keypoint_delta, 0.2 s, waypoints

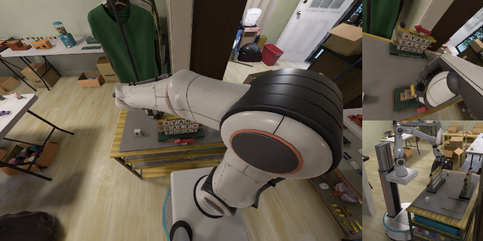R -136 545 449, 0 100 0, 48 0 88, 21, tips 21 45 176, 34 88 178, 9 88 177, -14 60 80, -31 59 72. Base. Head -6 53. Camera 798, 0 80 60, 100 0 0

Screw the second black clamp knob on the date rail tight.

R499501501500499520504499478t503514496i498490497m500494498r500500500l501499500 B500500500
